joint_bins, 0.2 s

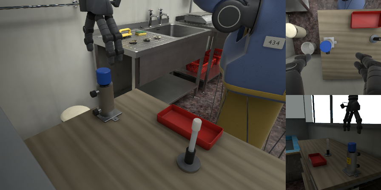R joints 0 130 0 117 -69 35 58, 536 -592 286, 0 1 -100, 42 91 1, 134, tips 0 -79 177, 15 77 178, -15 77 178. Torso joints 608. Base. Camera 1025 -231 474, -79 -34 -51, -41 91 2

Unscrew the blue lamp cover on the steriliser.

134 120 128 129 119 124 200 198 128 132 128 128 121 129 128 121 129 128 128 128 128
